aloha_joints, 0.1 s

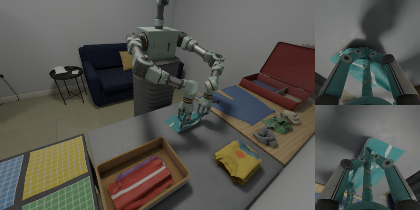R joints 86 23 -106 80 -118 84 38, 568 -121 905, 5 0 -100, -100 4 -5, 0, tips 0 -6 147, 7 4 148, -8 4 148. L joints 78 17 -100 75 -126 87 33, 563 78 869, 4 0 -100, 100 -4 4, 2, tips 0 6 147, 8 -6 148, -8 -7 148. Torso joints 438. Base. Camera 963 -643 1492, -63 48 -61, 55 83 8
[1.365, 0.295, -1.738, 1.315, -2.202, 1.527, 0.582, 0.01, 0.000, 0.006, 0.147, 0.008, -0.006, 0.148, -0.008, -0.007, 0.148, 1.495, 0.395, -1.844, 1.404, -2.065, 1.463, 0.655, 0.00, 0.000, -0.006, 0.147, 0.007, 0.004, 0.148, -0.008, 0.004, 0.148, 0.438, 0.000, 0.000, 0.000]

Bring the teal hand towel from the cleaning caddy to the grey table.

[1.351, 0.275, -1.738, 1.256, -2.206, 1.501, 0.561, 0.33, 0.000, -0.026, 0.123, -0.030, 0.017, 0.111, 0.029, 0.016, 0.111, 1.453, 0.357, -1.843, 1.287, -2.077, 1.410, 0.615, 0.35, 0.000, 0.025, 0.123, -0.031, -0.018, 0.111, 0.032, -0.019, 0.109, 0.438, 0.000, 0.000, 0.000]
